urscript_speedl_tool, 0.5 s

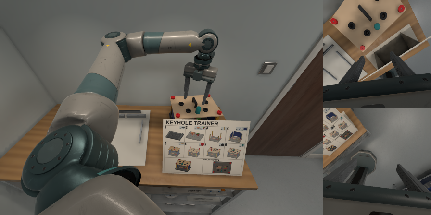R 461 213 21, 0 100 0, 68 0 -74, 128. L 161 377 496, 0 100 -1, 87 0 -50, 80. Base. Head 47 41. Camera 715, 0 66 75, 100 0 0

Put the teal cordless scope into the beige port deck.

halt
